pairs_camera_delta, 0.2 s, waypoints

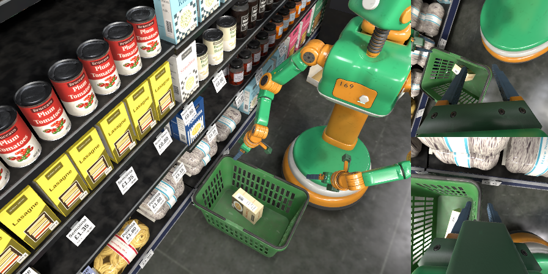R 147 77 1504, -29 44 85, 53 -67 52, 38. L 437 164 1306, -21 9 97, 95 26 18, 60. Camera 1501, -4 -63 -78

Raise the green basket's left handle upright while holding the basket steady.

R: position x=+0 y=+0 z=-1 rotation rx=+0.4 ry=+0.2 rz=+0.1 grip=-3 | L: position x=-2 y=+16 z=+10 rotation rx=-9.0 ry=+0.9 rz=+3.0 grip=-3
